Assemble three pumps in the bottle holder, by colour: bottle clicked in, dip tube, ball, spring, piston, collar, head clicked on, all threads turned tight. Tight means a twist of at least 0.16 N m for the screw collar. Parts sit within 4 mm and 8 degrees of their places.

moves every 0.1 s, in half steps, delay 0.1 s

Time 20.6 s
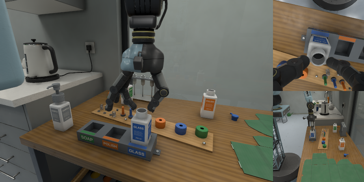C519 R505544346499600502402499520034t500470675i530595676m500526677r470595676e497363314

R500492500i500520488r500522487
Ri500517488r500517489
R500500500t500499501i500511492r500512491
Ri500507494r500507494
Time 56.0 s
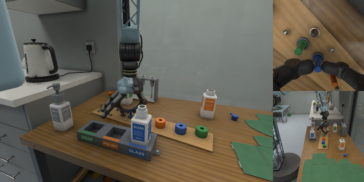C519 R494578395500600500403500475010t500481658i530625657m500514660r470624657e492400353

R499468496500502500500t500500499i500500501m500498499
R503436492498506500500t500502498i500495504m500494496r500496504
R507404475494516503500t500504496i500493506m500491493r500493506
R512388456491526505500t500505497i500490509r500493506
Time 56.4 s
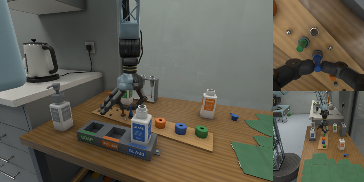C519 R494571395500600500403500477008t500481658i530624658m500513660r470624657e492395350

R515382447489530506500t500506497i500493505m500491495r500492506e509410420
R516382441487532506500i500495504m500491496r500492506e501414419
R517394429487534506500i500494504r500492506
R522412412485538506500i500493504r500492505
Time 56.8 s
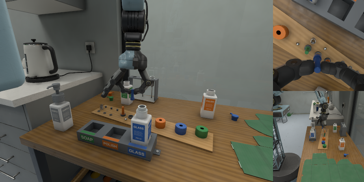C519 R497545383495600493400495500007t500482657i530611668m500512659r470613666e493373329

R530442393485538506500i500495503r500492505
R531470383484536504500i500495503r500492505
R531490383484532502500i500495503r500492505
R526500398486526502500
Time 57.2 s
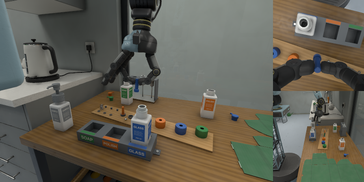C519 R501535364490599487403494523007t500482657i530605672m500512659r470604672e494365319

R519516431490516501500
R511528462494508501500
R502524488496504501500
hold
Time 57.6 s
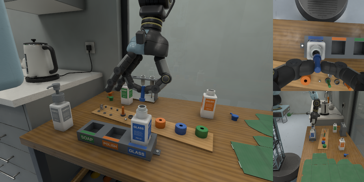C519 R505537348487597482407494536006t500482657i530601674m500512659r470599675e498364315

hold
hold
hold
hold
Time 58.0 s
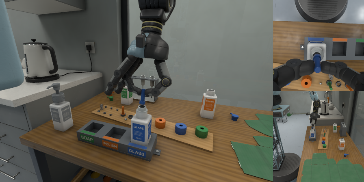C519 R505538348487597481407495537006t500482657i530601674m500512659r470599675e498365316

R500500498
hold
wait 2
R497502496
R497504494
